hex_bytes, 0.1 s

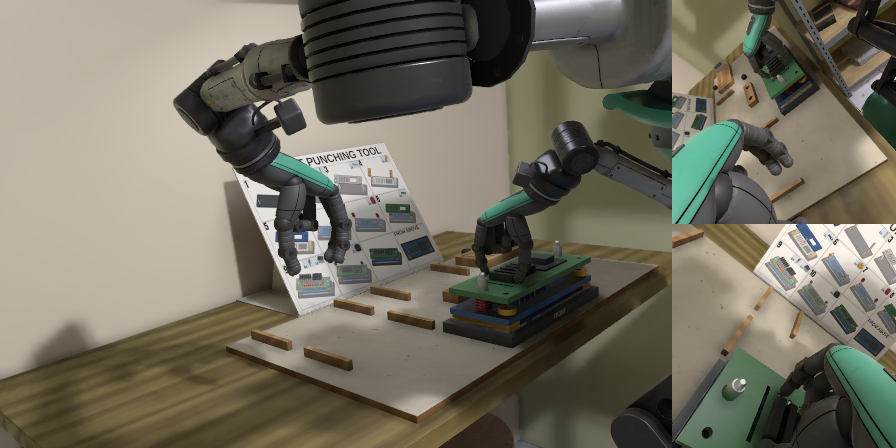R 235 278 965, -4 100 3, -68 -5 73, 29, tips 16 16 124, 15 77 126, 7 44 68, -10 42 60, -22 40 55. L -42 177 740, 0 100 0, -72 0 -69, 48, tips 15 -15 124, 23 -78 125, 7 -78 126, -10 -40 66, -21 -39 59. Base. Camera 1178, -2 18 98, 100 9 0

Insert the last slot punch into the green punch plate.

7EC811793800800800AB08008008008008008008007FF80E8008008008008008008008008008008008007F5800800800800800800800800800800800800800800800800800800
